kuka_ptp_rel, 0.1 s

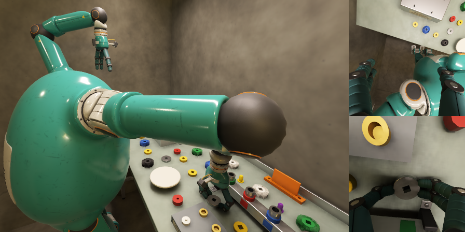R joints 59 101 -80 127 81 -57 -42, 293 -399 1, 1 0 -100, 7 100 0, 41, tips 0 -31 129, 12 28 131, -12 27 130. L joints 36 137 20 119 -25 102 -45, 189 266 427, 0 0 -100, 0 -100 0, 126, tips 0 75 145, 12 -74 147, -12 -74 147. Torso joints 481. Base. Camera -141 -648 489, 64 70 -33, 75 -66 3

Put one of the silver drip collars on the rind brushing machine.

R: PTP_REL {A1 1.01, A2 0.10, A3 0.79, A4 0.90, A5 0.61, A6 -1.59, A7 -0.25}
R: GRIP(26.2)
L: PTP_REL {A1 0.10, A2 -0.11, A3 -0.07, A4 0.02, A5 -0.06, A6 0.06, A7 0.02}
